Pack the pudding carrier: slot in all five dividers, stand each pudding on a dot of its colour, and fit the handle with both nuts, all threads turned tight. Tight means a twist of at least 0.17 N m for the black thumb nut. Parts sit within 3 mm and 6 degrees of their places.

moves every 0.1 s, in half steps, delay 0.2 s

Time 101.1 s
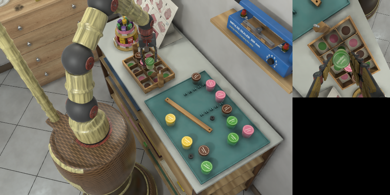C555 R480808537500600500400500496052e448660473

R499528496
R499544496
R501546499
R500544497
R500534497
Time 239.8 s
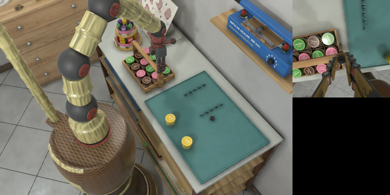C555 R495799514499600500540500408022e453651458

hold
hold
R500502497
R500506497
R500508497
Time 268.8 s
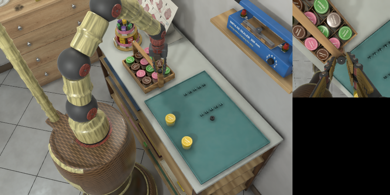C555 R495803513500600500600500507030e454653459

R500496497500390500500
R500496497500390500500
R500496497500390500500
R500498497499390499500
R500498497499388499500
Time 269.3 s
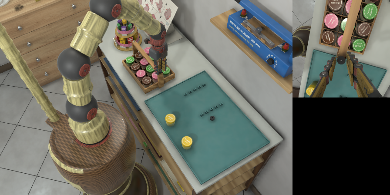C555 R495803513500600500557500582030e454653459

R499498499500388500500
R500496497500390500500
R500496497500390500500
R500496497500390500500
R500496497500390500500
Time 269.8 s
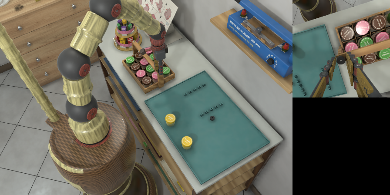C555 R495803513500600500462500592030e454653459

R500496497500390500500
R500498497499390499500
R500498497499396499500
R500498497500434500500
R500496497500474500500
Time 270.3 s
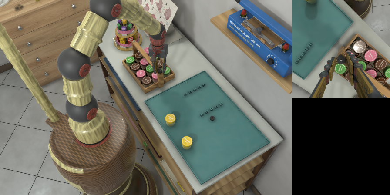C555 R495803513500600500402500518030e454653459

R500496497
R499496499500500500469
hold
hold
hold
hold
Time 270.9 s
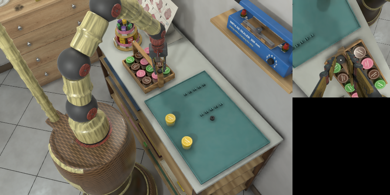C555 R494803513500600500400500498030e453653459

hold
hold
hold
hold
hold
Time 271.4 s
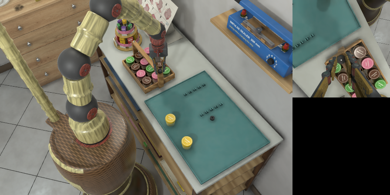C555 R495803513500600500400500498023e453653459

R499498496501546501500
R499498496501594501500
R497498497501614501500
R499496499500614500500
R499496499500616500500
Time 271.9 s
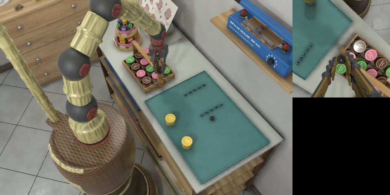C555 R495803513500600500408500539022e454653459

R499498499501616501500
R499498499501616501500
R499498499501614501500
R499496499500614500500
R499496499500616500500
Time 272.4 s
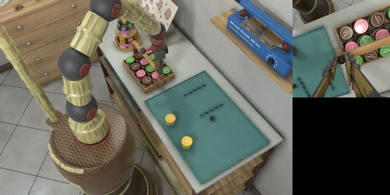C555 R495803513500600499488501599022e454653459

R499496499503616500500
R499496499503608500500
R500496497500570500500
R500496497500528500500
hold
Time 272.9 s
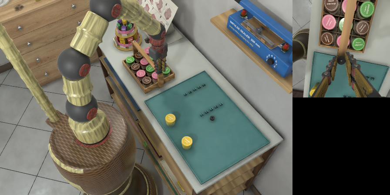C555 R494803513500600500575500566022e454653459

hold
R500496497500502500515
hold
hold
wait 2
R500498497
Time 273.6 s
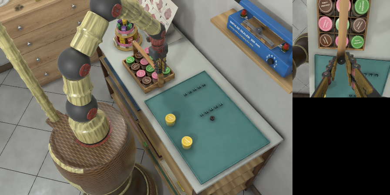C555 R494803513500600500579500562027e454653459

hold
hold
R500486497
R500466497500498500500
R513458485500490500506
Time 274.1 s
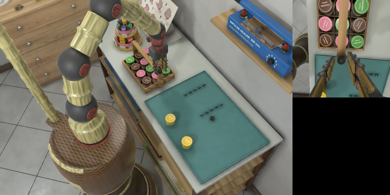C555 R494803513500600499579500561038e454653459

R535466467500478500500
R552486450500468500500
R562500444500464500500
R564510442500462500500
R564516442500462500500
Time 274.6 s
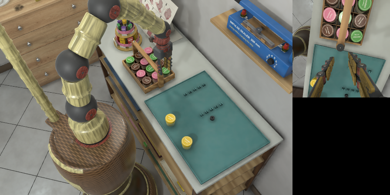C555 R502796507500600500567500574043e454650454

R561518442499462499500
R560520441499464499500
R559518444499464499500
R559520444499462499500
R559520444500462497500
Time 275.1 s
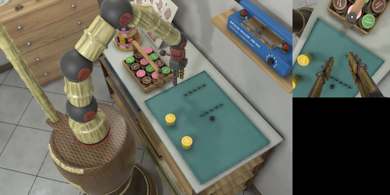C555 R519801492499600500539500592044e464653449

R559520444500462497500
R559520444499462499500
R559520444499464499500
R559520446499464499500
R559520446499462499500
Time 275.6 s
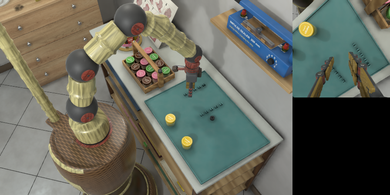C555 R537808476499600500502500600044e477659444

R558520445500462497500
R558520445500464497500
R557520446499464499500
R556522449499464499500
R548528455499468499500
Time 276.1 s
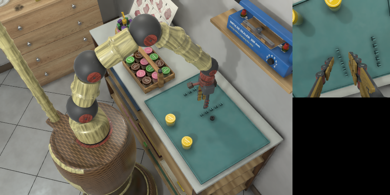C555 R552814464499600501472499596044e486664439

R535532464500472497500
R522530477500476497500
R512526486499482499500
R503518494499490499500
hold
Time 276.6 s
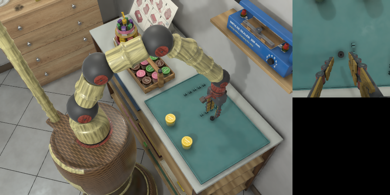C555 R563822455499600500448499585044e496673435

hold
hold
hold
hold
R497496503
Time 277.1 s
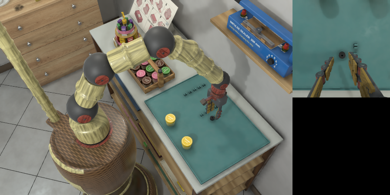C555 R563824454500600500446500584044e497675435

hold
R496496501
hold
hold
R497512500
R496530501
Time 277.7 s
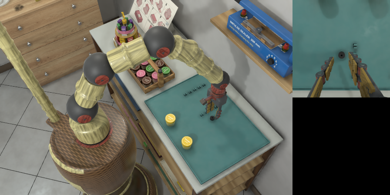C555 R563824455500600500446500584044e497675435

R494542500
R497540500
R497530500
R497518500
R497508500
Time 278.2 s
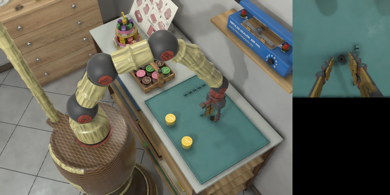C555 R563833455499600500446500584044e500680436

hold
hold
R497496500500500500460
R497496500500500500460
R497496500499500499460
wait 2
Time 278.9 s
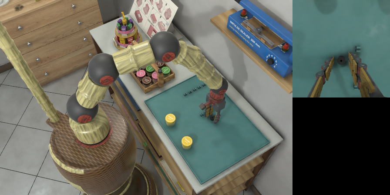C555 R563836455500600500446500584043e502682436

R496496498500500500463
hold
hold
R499496499
hold
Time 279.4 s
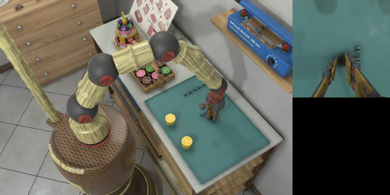C555 R562836455500600499446501584022e501682437

hold
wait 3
R496476501501494499500
R496454504501488499500
R490434518500478500500
R478432535499470501500
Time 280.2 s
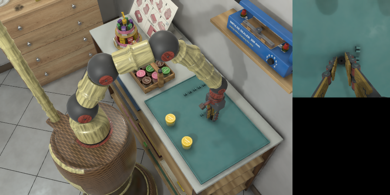C555 R562833455501600500443500582022e501681436

R472440552499464501500
R467450564500462500500
R463460568501462501500
R460466571501462501500
R457472571501462501500
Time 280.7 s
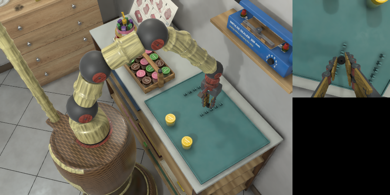C555 R556819467501600499422501563022e492671440

R454478571500460500500
R454480571500460500500
R453482572500462500500
R451482571501462501500
R451482571501462501500
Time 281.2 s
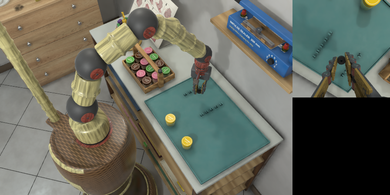C555 R545813486501600499405501531022e484666449

R450482569501462501500
R447482569500462500500
R446482568501462499500
R446482568501462501500
R446482565501462501500
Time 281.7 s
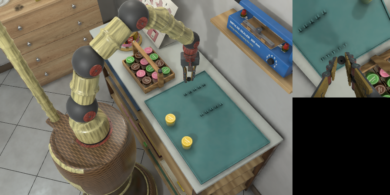C555 R532809504501600499400501497022e476664457

R446482565501462501500
R446482565501462501500
R445482564501462501500
R443482562500460500500
R442482561500460500500
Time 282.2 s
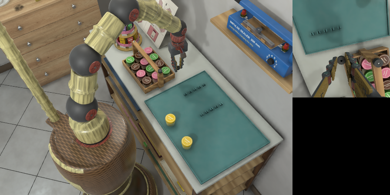C555 R518805522500600500407500463022e468662465

R440482559501462501500
R440482559501462501500
R441482556501462501500
R441482556501462501500
R439482555501462501500
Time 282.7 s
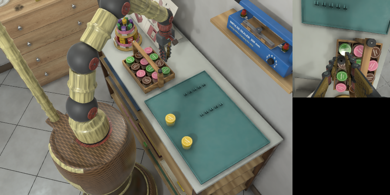C555 R502801538500600500426500433022e459661472

R436482555501462501500
R435482553503462500500
R436482552501462499500
R436480552500462500500
R435482551501462501500
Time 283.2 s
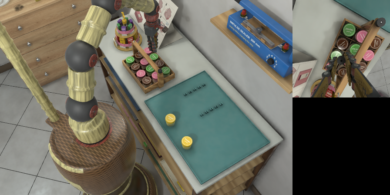C555 R486798553500600500454500411022e451662478

R434484549501462501500
R432484548501462501500
R432484548501462501500
R434488544501462501500
R441498537500468500500
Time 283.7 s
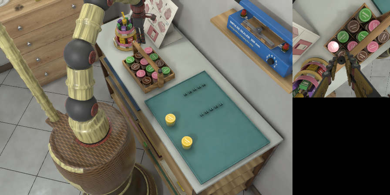C555 R468794566500600500487500401022e442663484

R453508528500472500500
R470516518501478501500
R486518508501484501500
R496512501
hold
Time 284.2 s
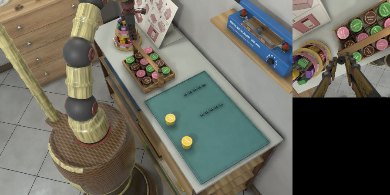C555 R455796575500600500513500401022e436666489

hold
hold
hold
R502496496
R503496494
R503496494
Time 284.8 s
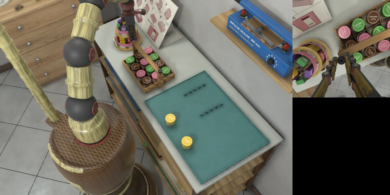C555 R455797575500600500515500401022e436667490

hold
hold
R503502497
R504510496
R504514496
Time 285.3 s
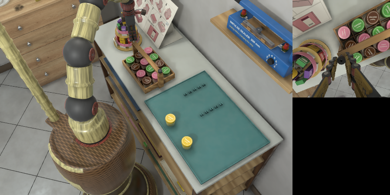C555 R455797575500600500515500401022e436667490

R502512496
hold
hold
hold
hold
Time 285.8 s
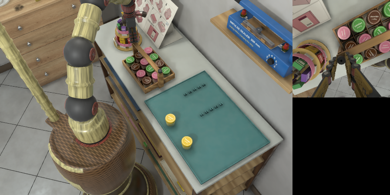C555 R456801575500600500514500401022e436669491

hold
R500502497
R500506497
R500506497
R501502499500506500500
R502500496500544500500
R502498496501586501500
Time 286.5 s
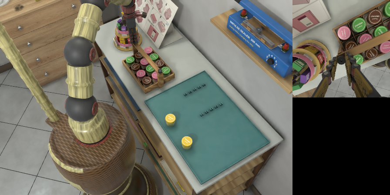C555 R456802575500600500514500401022e437670492

R502498496501608501500
R502498496500612500500
R502498496500612500500
R502498496500612500500
R502498496500612500500
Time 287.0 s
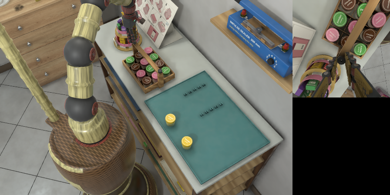C555 R456802575500600500438500421022e437669492

R502498496500612500500
R500498497501614501500
R500498497501614501500
R500498497500612500500
R500498497500612500500
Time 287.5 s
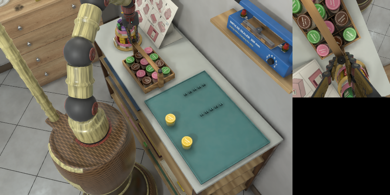C555 R456802574500600500400500501022e437669492

R501498499501612501500
R503498497501612501500
R503498497500612500500
R503498497500612500500
R501498499501612501500
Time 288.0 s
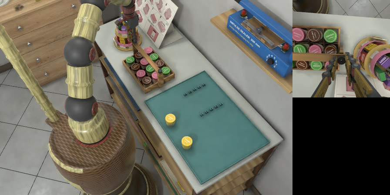C555 R456803574500600500457500590022e437670492

R501498499500614500500
R503498497501614499500
R503498497501612499500
R503498497500612500500
R503498497500612500500
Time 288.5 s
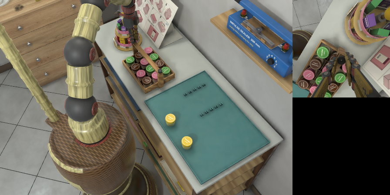C555 R456803574500600499546501589022e437670492

R503498497501612499500
R503498497500606500510
R503498497500568500509
R502498496501526499500
hold
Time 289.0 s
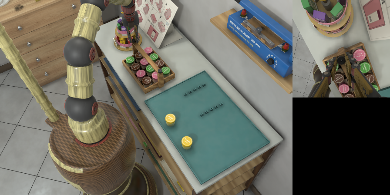C555 R456803575500600499600501510022e437670492

hold
hold
R500494497
hold
hold
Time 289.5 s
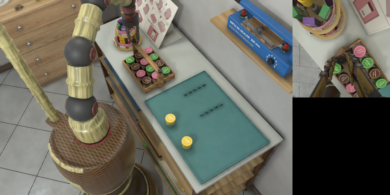C555 R456803574500600500600500498031e437670492

R500496497
hold
R500496497500492500500
R500496497500454500500
R500496497500412500500
R500496497500390500500
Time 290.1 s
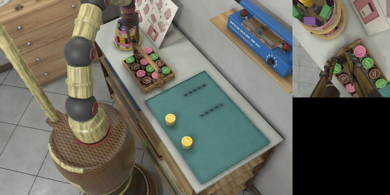C555 R456803574500600500600500501031e436670492

R500496497500386500500
R500496497500384500500
R502496496500384500500
R502496496500384500500
R500496497500384500500
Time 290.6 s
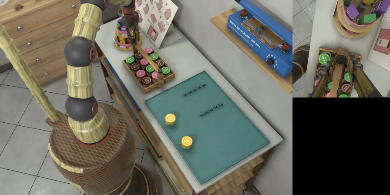C555 R456803575500600500551500586031e437670492

R500496497500384500500
R500498497500386500500
R502498496501386499500
R500496497501384499500
R500494497500384500500
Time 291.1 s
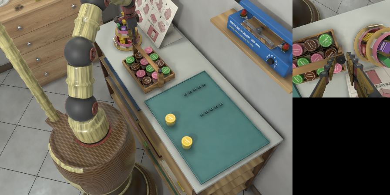C555 R456803575500600500452500588031e437670492

R500496497499384499500
R502498496499384499500
R500496497500386500500
R500496497500386500500
R500496497501384499500
